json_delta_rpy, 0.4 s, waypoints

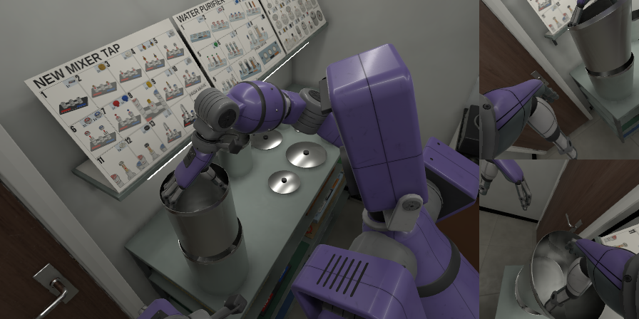R 455 169 347, -7 -16 -98, 49 85 -18, 96, tips 14 -4 123, 21 130 107, 4 129 110, -12 130 106. L 304 408 301, 0 0 -100, -100 0 0, 96, tips 15 12 123, 21 -106 124, 4 -106 125, -13 -107 122. Base. Camera 65 436 847, 53 -54 -65, -78 -62 -11

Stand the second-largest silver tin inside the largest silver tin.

{"right": {"position": {"x": -30.4, "y": 10.2, "z": 5.9}, "rotation": {"roll": -0.2, "pitch": -0.3, "yaw": 13.8}, "thumb": {"thumb_x": 16.6, "thumb_y": -51.8, "thumb_z": -45.2}, "index": {"index_x": 0.2, "index_y": 0.5, "index_z": 0.0}, "middle": {"middle_x": -1.0, "middle_y": 24.0, "middle_z": -22.0}, "ring": {"ring_x": -7.0, "ring_y": 23.0, "ring_z": -25.0}}, "left": {"position": {"x": -0.4, "y": 0.1, "z": 0.2}}, "base": {"forward": -0.1, "left": 0.0, "turn_left": 0.0}}
